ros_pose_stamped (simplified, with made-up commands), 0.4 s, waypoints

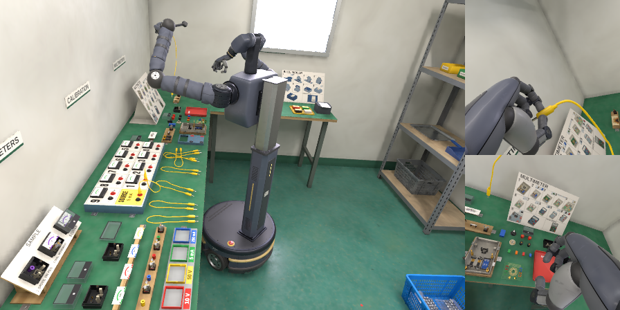R 472 -247 377, -8 19 -98, 93 38 0, 14, tips 17 27 106, 17 67 107, 6 44 74, -10 40 66, -21 39 60. L 616 112 610, 47 -39 -79, -77 25 -59, 0, tips 18 -37 105, 19 -56 107, 7 -45 63, -11 -43 56, -22 -42 51. Base. Camera -857 1381 902, 50 -72 -49, -79 -61 9
right_pose: {position: {x: 0.4717, y: -0.2474, z: 0.3767}, orientation: {x: -0.554, y: -0.826, z: -0.056, w: 0.087}}
right_gripper: {position: 0.0135}
right_thumb: {thumb_x: 0.0173, thumb_y: 0.0268, thumb_z: 0.1061}
right_index: {index_x: 0.0174, index_y: 0.0670, index_z: 0.1073}
right_middle: {middle_x: 0.0064, middle_y: 0.0436, middle_z: 0.0739}
right_ring: {ring_x: -0.0101, ring_y: 0.0402, ring_z: 0.0660}
right_little: {little_x: -0.0211, little_y: 0.0390, little_z: 0.0599}
left_pose: {position: {x: 0.6160, y: 0.1124, z: 0.6099}, orientation: {x: -0.527, y: 0.785, z: -0.313, w: 0.092}}
left_gripper: {position: 0.0000}
left_thumb: {thumb_x: 0.0179, thumb_y: -0.0367, thumb_z: 0.1051}
left_index: {index_x: 0.0190, index_y: -0.0562, index_z: 0.1073}
left_middle: {middle_x: 0.0066, middle_y: -0.0446, middle_z: 0.0628}
left_ring: {ring_x: -0.0106, ring_y: -0.0433, ring_z: 0.0556}
left_little: {little_x: -0.0222, little_y: -0.0419, little_z: 0.0507}
base: {forward: 0.0000, left: 0.0000, turn_left: 0.000}

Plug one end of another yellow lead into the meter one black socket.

right_pose: {position: {x: 0.4714, y: -0.2472, z: 0.3766}, orientation: {x: -0.554, y: -0.826, z: -0.056, w: 0.086}}
right_gripper: {position: 0.0136}
right_thumb: {thumb_x: 0.0173, thumb_y: 0.0260, thumb_z: 0.1066}
right_index: {index_x: 0.0174, index_y: 0.0670, index_z: 0.1072}
right_middle: {middle_x: 0.0064, middle_y: 0.0440, middle_z: 0.0732}
right_ring: {ring_x: -0.0101, ring_y: 0.0402, ring_z: 0.0654}
right_little: {little_x: -0.0216, little_y: 0.0391, little_z: 0.0594}
left_pose: {position: {x: 0.5942, y: 0.0521, z: 0.6701}, orientation: {x: -0.496, y: 0.795, z: -0.335, w: 0.099}}
left_thumb: {thumb_x: 0.0208, thumb_y: -0.0547, thumb_z: 0.0940}
left_index: {index_x: 0.0227, index_y: -0.0372, index_z: 0.0933}
left_middle: {middle_x: 0.0066, middle_y: -0.0447, middle_z: 0.0628}
left_ring: {ring_x: -0.0103, ring_y: -0.0428, ring_z: 0.0558}
left_little: {little_x: -0.0216, little_y: -0.0415, little_z: 0.0509}
